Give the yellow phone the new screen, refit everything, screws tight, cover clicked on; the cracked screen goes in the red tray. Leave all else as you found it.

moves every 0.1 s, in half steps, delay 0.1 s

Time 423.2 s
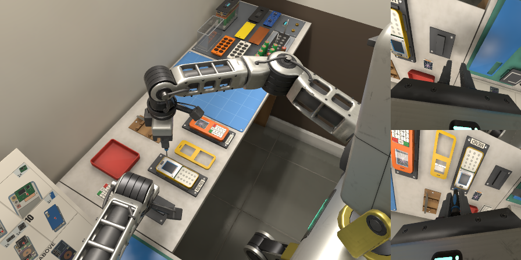C552 R487664364500600500502500400015e556616382 L472677317490598518453511413020e465605239

hold
R500500500
R500504500
R500506500
R500506500
R500506500500508500500
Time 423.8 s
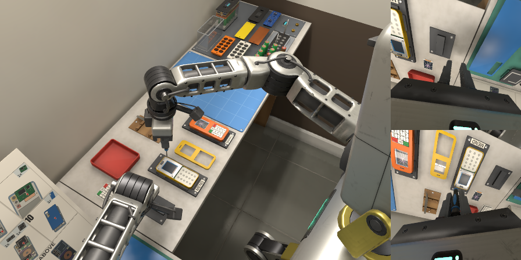C552 R487665364500600500502500400015e556616382 L472677317490598518453511413020e465605239

R500504500500548500500
R500504500500592500500
R500504500500616500500
R500504500500622500500
R500504500500622500500
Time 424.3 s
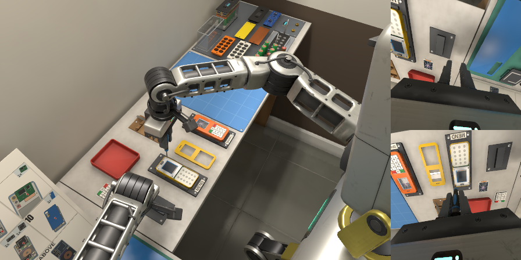C552 R487665364500600500439500420015e557616382 L472677317490598518453511413020e465605239

R499504502500620500500e498492499
R499504502500620500500
R500506500500622500500
R500506500500622500500
R499504502500622500500
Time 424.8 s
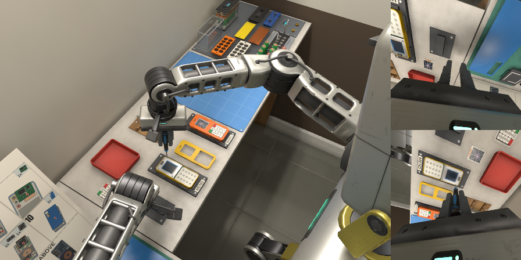C552 R487665364500600500404500529015e557614382 L472677317490598518453511413020e465605239

R499504502500622500500
R500504503500622500500
R502504501500620500500
R502506501501620498500
R500506500501622498500e498490496
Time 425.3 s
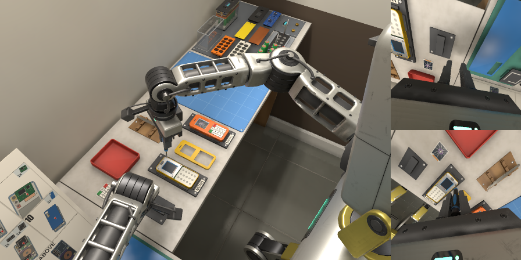C552 R487665364499600499472500596015e557613382 L472677317490598518453511413020e465605239

R502504501501622498500
R502504501500622500500
R502504501500622500500
R502504501501622498500
R500506500500620497500
